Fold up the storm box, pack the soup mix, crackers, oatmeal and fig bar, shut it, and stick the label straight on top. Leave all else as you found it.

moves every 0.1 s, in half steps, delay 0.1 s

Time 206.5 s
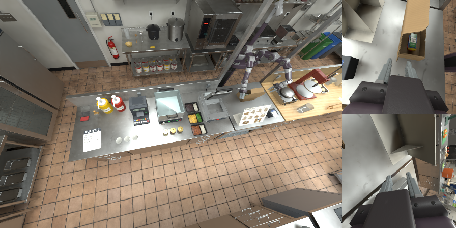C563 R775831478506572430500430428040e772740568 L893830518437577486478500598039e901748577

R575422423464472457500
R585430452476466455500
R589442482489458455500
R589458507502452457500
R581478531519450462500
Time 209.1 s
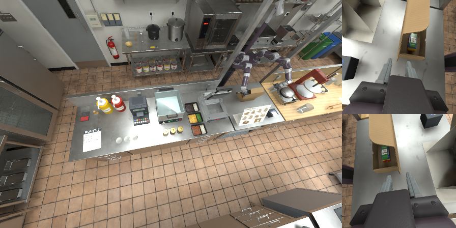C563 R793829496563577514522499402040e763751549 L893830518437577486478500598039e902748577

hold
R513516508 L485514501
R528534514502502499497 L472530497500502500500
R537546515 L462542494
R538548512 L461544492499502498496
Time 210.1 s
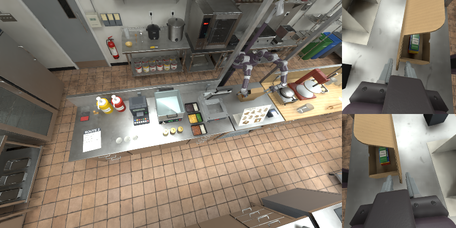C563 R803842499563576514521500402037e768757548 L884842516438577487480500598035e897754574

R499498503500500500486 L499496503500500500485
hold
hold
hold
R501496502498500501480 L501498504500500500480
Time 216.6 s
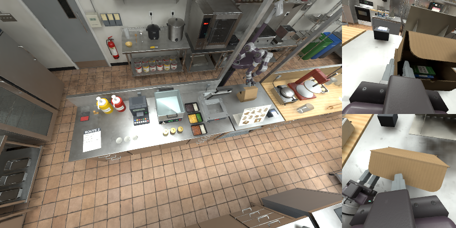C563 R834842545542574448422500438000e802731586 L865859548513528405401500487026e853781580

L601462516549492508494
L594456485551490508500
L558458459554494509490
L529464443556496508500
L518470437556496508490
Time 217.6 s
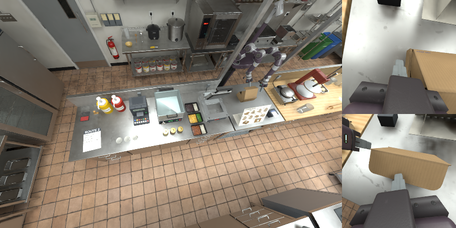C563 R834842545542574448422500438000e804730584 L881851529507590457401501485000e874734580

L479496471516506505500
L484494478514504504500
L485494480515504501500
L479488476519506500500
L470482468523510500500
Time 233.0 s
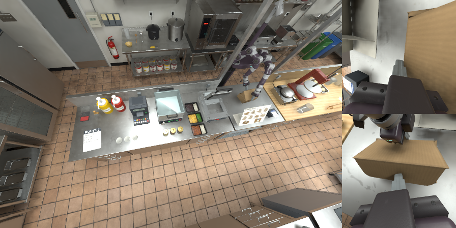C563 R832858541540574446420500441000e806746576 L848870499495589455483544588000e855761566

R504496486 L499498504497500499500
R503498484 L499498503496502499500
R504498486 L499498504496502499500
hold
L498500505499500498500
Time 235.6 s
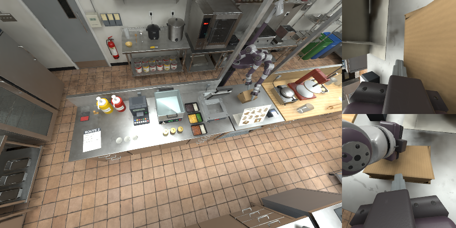C563 R833850536535579450417500444000e805736578 L848869499494575434491565575000e855762566

hold
hold
hold
hold
hold
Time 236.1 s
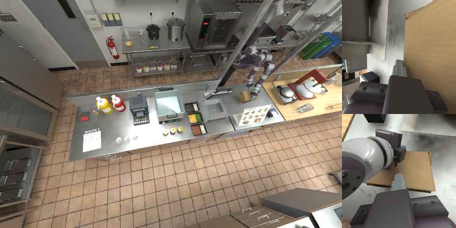C563 R835851531534580450418500443000e805738575 L848869499493575434491565575000e855762566

R497516510
R493532515 L501498502500500500500
R491538518 L501498502507498502500
R493540517500502500500 L503496501514494504500
R496540512 L504494499518490504500
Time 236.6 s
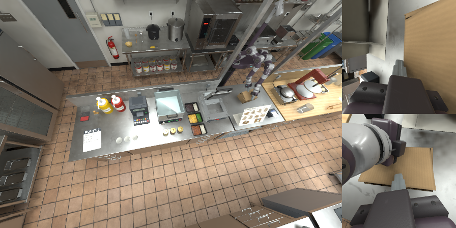C563 R833856533534580450418500443000e806742574 L848869499493576435490564576000e855762566

R497538510 L506490498520490504500
R498534507 L508482497527492504500
R498528505 L511472501534494501500
R499518504 L517454507538494500500
R499502504 L525438519540492499510
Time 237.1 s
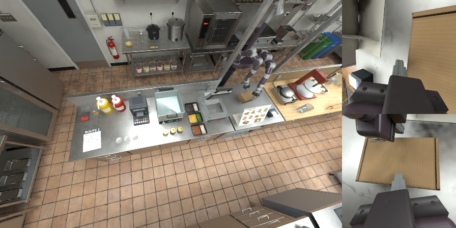C563 R833866534534580450417500444000e808751573 L850866498496588453482546587000e856758566

R498474507 L540428535538490500500
R497450510 L552424552534490499528
R498456507 L559426566527492499500
L558438569519494500519
R501496502 L537464546513496500500
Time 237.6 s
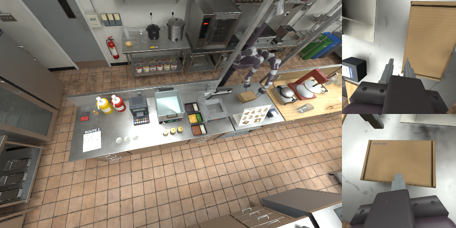C563 R832860536534580450417500444000e807745574 L861848508498598481475518595031e862743569

L515486518
L501498504
hold
hold
hold
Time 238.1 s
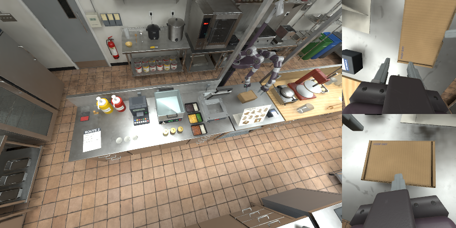C563 R833860535534580450417500444000e807745574 L866844513499599486474513596050e865737571

hold
hold
L501498502
R498496501 L499498504
hold
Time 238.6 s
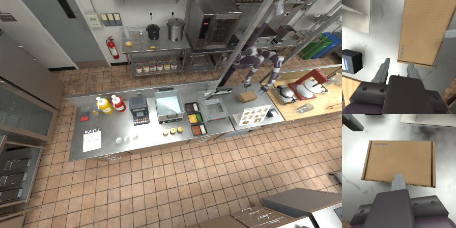C563 R833860535534580450417500444000e807745574 L866844514499599486474513596050e865737571

hold
hold
R495508540502528487500 L506478523493472504500
R491520573503552478530 L512458547488444508508
R494538576498542488500 L516436573486432509500
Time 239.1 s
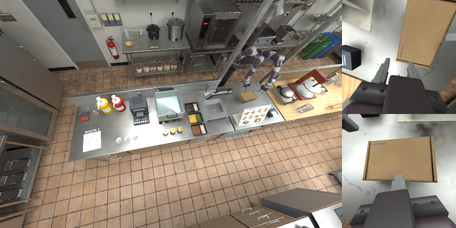C563 R832861540532579447411506455000e808745576 L866841516499599483461515591050e865735573

R501554552491518505540 L522426588489432510515
R505562521491504511530 L524422593489430510500
R507558496495500510500 L523426591489430510522
R507538478 L520426588488432515500
R507518472 L520424590488434519508
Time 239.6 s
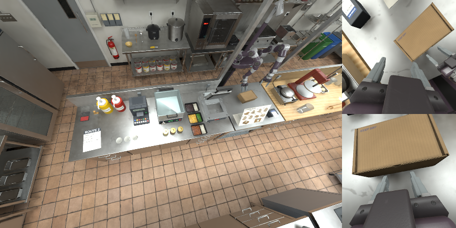C563 R833874547522576439405501467060e820760583 L872823538504596471415518549072e867711591

R510504473501500502500 L520422595486434520500
R514498474 L519424593486436520507
R521496463 L519434580486436520500
R529498448 L515448562488438519507
R534498433 L507472533494460513500
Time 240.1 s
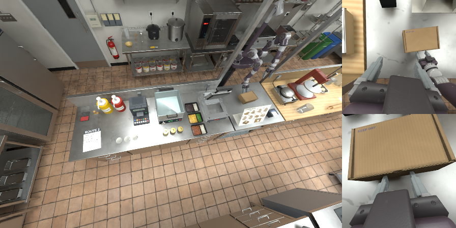C563 R837876538521577439405500467060e819762580 L877804560507592461400504491094e867694619

R537498430 L501490510
R536498433
R535496441
R525494455 L499498503500500500500
R516496471 L498498505
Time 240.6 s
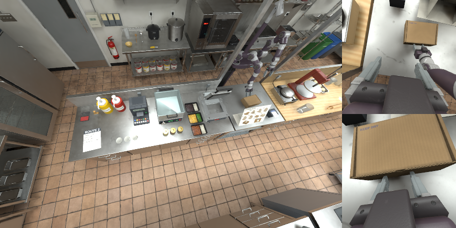C563 R847876521521577439405500468060e819765574 L878802562508591460402500480094e867693626

R507498489499498498500
hold
hold
R498498501
hold
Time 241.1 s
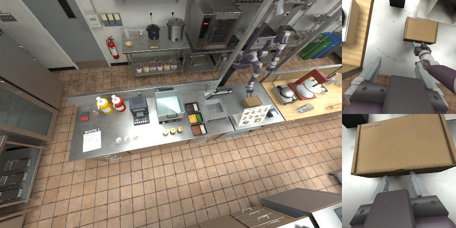C563 R848876519522577439406501467060e819767572 L878802563508591460402500479094e867693627

L498498501
R496498501 L496498501
hold
hold
hold
R493470523
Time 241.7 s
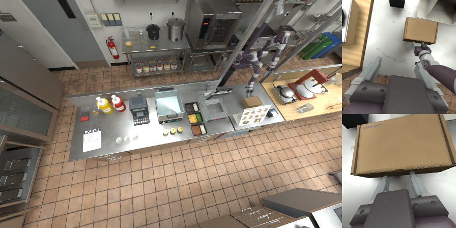C563 R848876519522576439406501467060e819766572 L878802563508591460402500479094e867693627

R488440544
R494428532504498494500
R500430506509498490534
R499432492511498490500
R495432491511496490500
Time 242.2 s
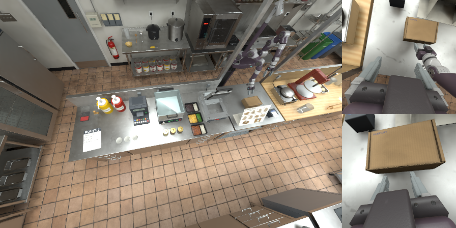C563 R847863524525577442406505466060e817753575 L878802563508591460402500479094e866693627

R487432494509496490500
R482430498510498492500
R476434504511498496500
R470434504509498497500
R459436504507500502500
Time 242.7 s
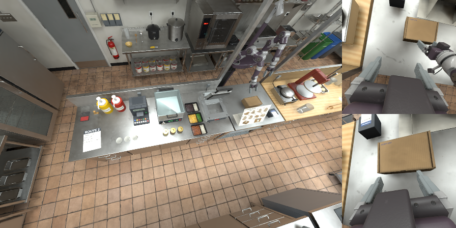C563 R844846523532580450408515465094e807736577 L878802563508591460402500479094e866693626

R449438500506504504500
R444440502504506507500
R443440507504504507500
R441442512505504509500
R438444515505504509500
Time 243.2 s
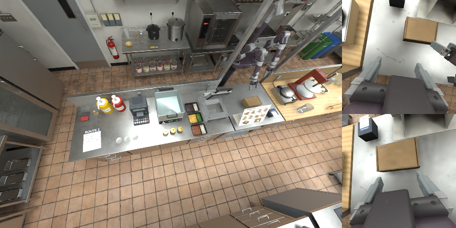C563 R832830524529584453407514467094e797722582 L878802562508591460402500479094e867693626

R437446520504506507500
R438448521504506507500
R437450526505504509500e467452534
R436452530505504509500
R438454534506504506500e472444524
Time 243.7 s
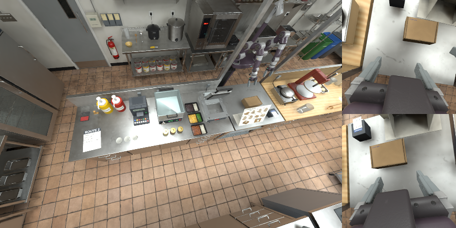C563 R817817529521587455405509471094e788709590 L877802563508591460402500479094e867693626

R439458538506504506500
R440462540506504506500e476448523
R438462542506506506500e476450527
R435466546505506509500e474464543
R435470544504506511500e472478554
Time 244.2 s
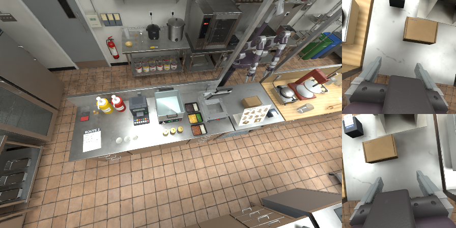C563 R802806539515590459403505476094e781695598 L878802563508591460402500479094e867693626

R455480528503506509500e482490540
Re494496515
hold
hold
R498500501500500500500 B499500499
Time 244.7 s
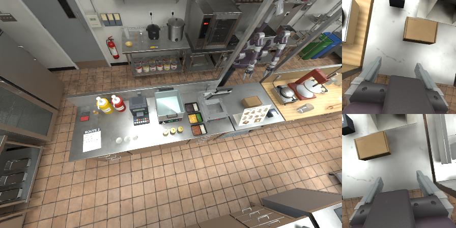C563 R793802544509591460402500479094e777692605 L877802563508591460402500479094e867693626

R499498503 B494500492
B483499479
B470499464
B459499450
B450500439
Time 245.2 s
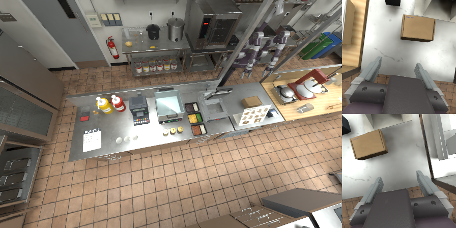C563 R788802548507592460401500483094e773692615 L874802563506592460401500483094e864693630

B443501431
B438501425
B438501424
B441501426
B446501432
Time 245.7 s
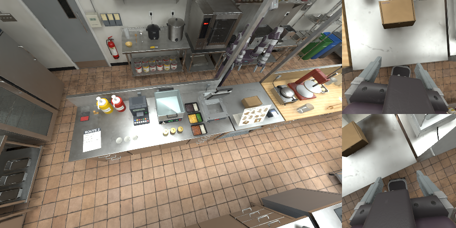C563 R761802587498591459400501507094e762692654 L847802581497591459400500507094e853693647

B453500442
B462499454
B474499468
B487500483
B497499492
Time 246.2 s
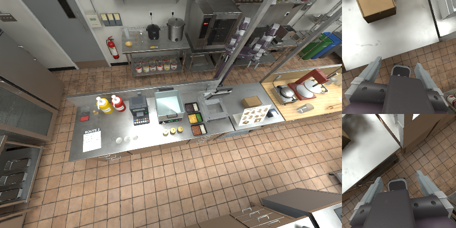C563 R745801626489591460404501528094e760692686 L828801602488591460404500529094e848693662

B502498490
B503496481
B504493470
B505491460
B506489450
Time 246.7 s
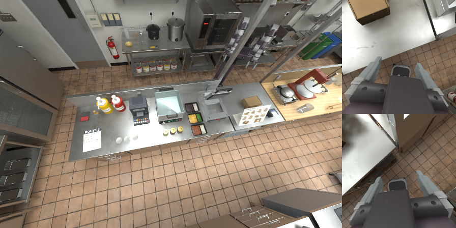C563 R738802629486591462406500534094e757692690 L820802599486591462406500534094e844693660

B506488442
B507486436
B508485430
B509483424
B509482419
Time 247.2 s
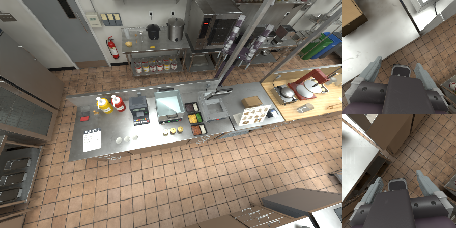C563 R716802646478591465415500553094e747692702 L789802601478591466416500554094e826693654

B509482418
B509481416
B509481415
B509482416
B509483419
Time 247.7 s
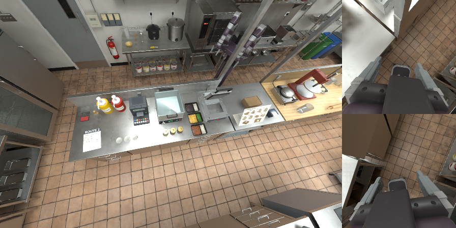C563 R691802677469591473435500576094e738692721 L748802612469591474435500576094e798693652

B509483423
L503498501 B508484428
B507485433
B506487440
B506489449
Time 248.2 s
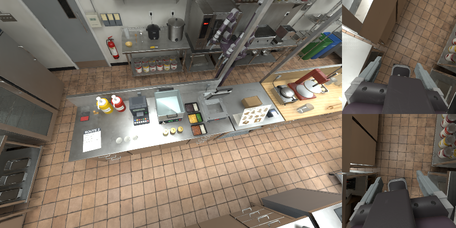C563 R678802711463591482458500591094e734692740 L714802632463591483458500591094e774693657

B505491457
B504493467
B503495477
B502497487
B501499495
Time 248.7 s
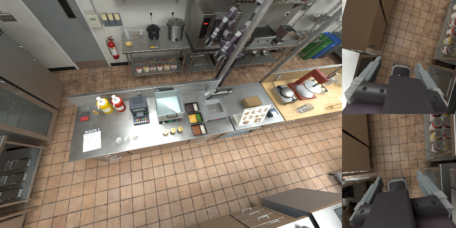C563 R675802729461591488471501596094e735692750 L700802647461591488472500596094e762693663

B504500499
B509500500
B515500500
B521500500
B526500499
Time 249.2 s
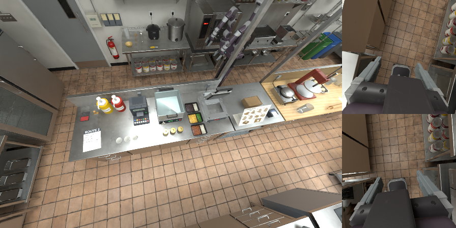C563 R673802730460591488472500596094e732692750 L697801647460591489473500596094e758693662

B531500498
B536499498
B541499498
B545499498
B549500498
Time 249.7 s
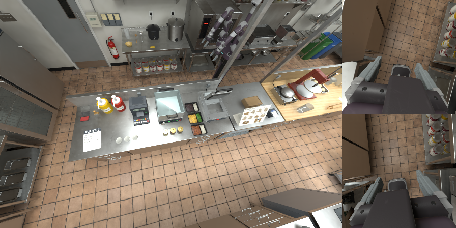C563 R656802726461591489473500596094e715692746 L680802643460591489473500596094e742693658

B553500498
B557499497
B561499497
B563499497
B566499497
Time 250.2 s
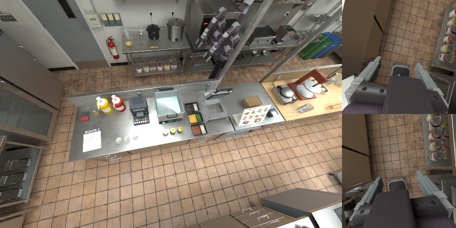C563 R628802719461591489474500596094e688692739 L652802636460591489474500597094e714693651

B569499497
B571499497
B571499497
B572499497
B573499496
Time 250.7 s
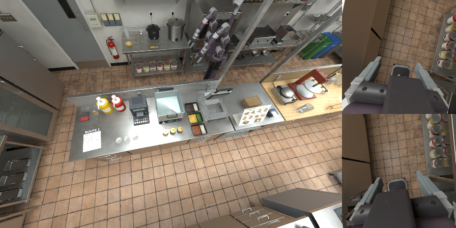C563 R593802712461591489475500597094e654692731 L616802628460591490475500597094e679693642

B574499496
B573499497
B572499497
B572499497
B570499497
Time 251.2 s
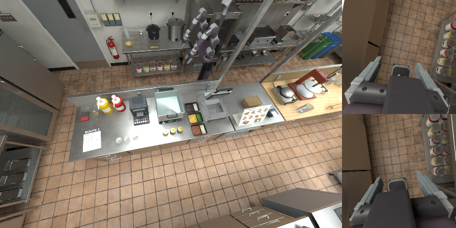C563 R556802704460591490476500597094e617692722 L578802621460591490476500597094e641693634

B568499497
B566499496
B564499497
B560499497
B557499497
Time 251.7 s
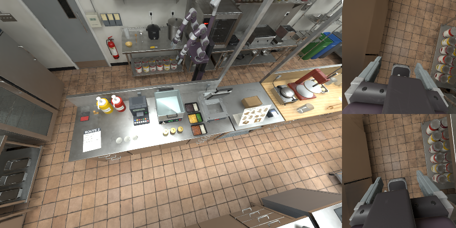C563 R522802698460591490477500597094e584692715 L542802614460591491477500597094e606693626

B553500497
B550500498
B545500498
B541499498
B536499499
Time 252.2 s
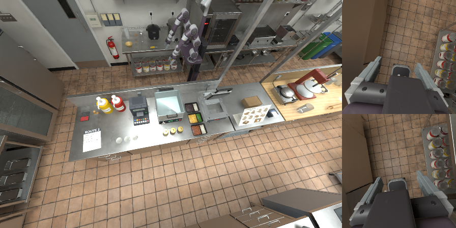C563 R496802693460591491478500598094e558692710 L515802609460591491478500598094e579693620

B531500499
B526500499
B520500499
B515500499
B510500499
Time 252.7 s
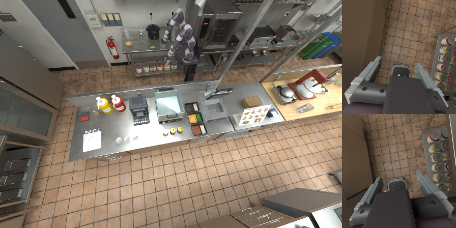C563 R481802690460591491478500598094e543692707 L500802606460591491479500598094e564693617

hold
B503500500
B505500500
B509500500
B513500500
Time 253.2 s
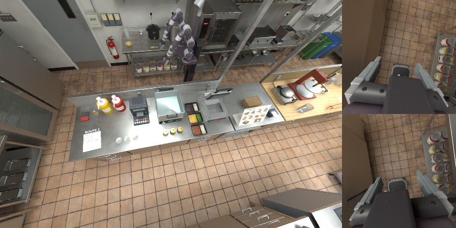C563 R478802690460591491478500598094e539692706 L497801606460591491479500598094e560693617

B518500500
B522500500
B526500500
B530500500
B534500500
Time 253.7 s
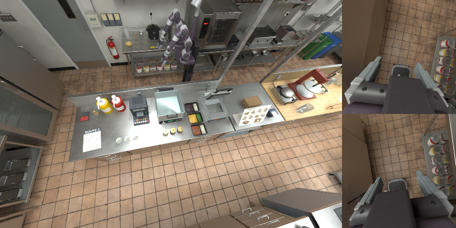C563 R468802688460591491478500598094e530692704 L487802603460591491479500598094e551693615

B538500500
B541500500
B544500500
B548500500
B551500500
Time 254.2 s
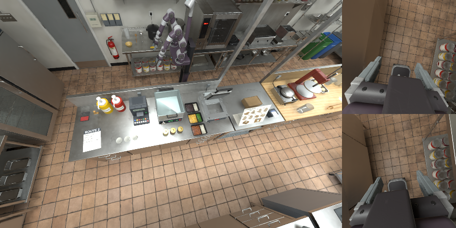C563 R449802683460591491478500598094e510692700 L468802599460591491479500598094e531693610

B554500500
B557500500
B559500500
B562500500
B565500500
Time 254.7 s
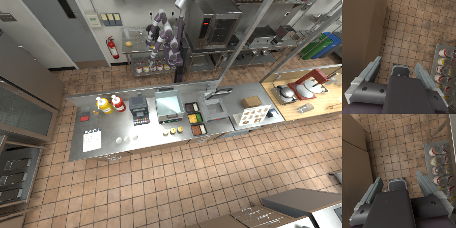C563 R421802677460591491478500598094e482692694 L440802593460591491479500598094e503693604

B567500500
B568500500
B569500500
B571500500
B572500500
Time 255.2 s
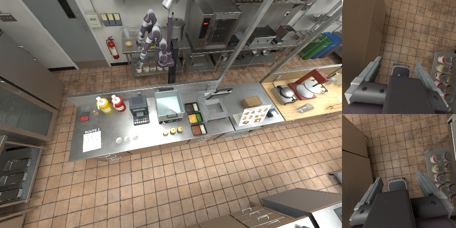C563 R387802670460591491478500598094e448692686 L406802586460591491479500598094e469693597

B573500500
B574500500
B574500500
B575500500
B575500500
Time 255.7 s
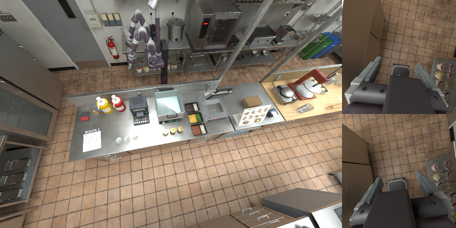C563 R349802662460591491478500598094e411692678 L368802578460591491479500598094e432693589

B574500500
B574500500
B573500500
B572499499
B571499499
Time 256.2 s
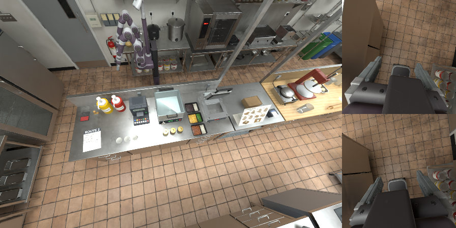C563 R312802654460591491478500598094e373692670 L330802569460591491479500598094e394693581

B570500500
B567501500
B565500500
B563500500
B562500500
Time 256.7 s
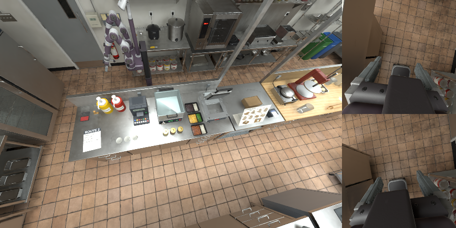C563 R276802646460591491479500598094e338692663 L295802562460591492479500598094e359693573

B559500500
B556500500
B553500500
B550500500
B547500500
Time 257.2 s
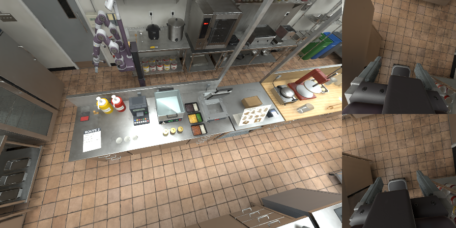C563 R247802640460591491479500598094e309692656 L265802556460591492479500598094e330693567

B544500500
B539500500
B536500500
B532500500
B529500500
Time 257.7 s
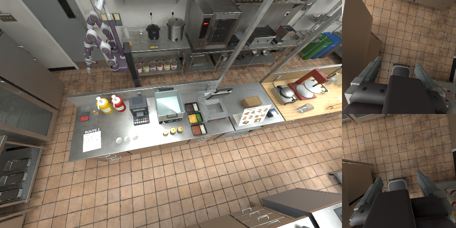C563 R227802636460591491479500598094e287692652 L246802551460591492479500598094e308693562

B525500500
B521500500
B517500500
B513500500
B508500500
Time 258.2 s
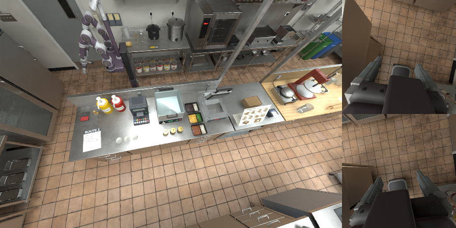C563 R213802633460591491479500598094e275692649 L232802548460591492479500598094e296693560

B504500500
B503500501
B507500502
B514499504
B521499506
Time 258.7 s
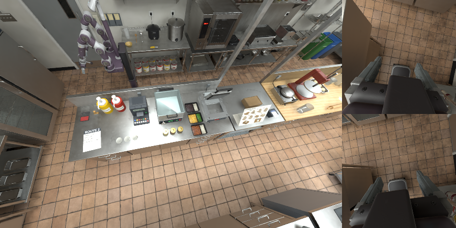C563 R211802632460591491478500598094e271692648 L230801548460591491479500598094e293693559

B528499508
B535499510
B541498512
B546498513
B551498515
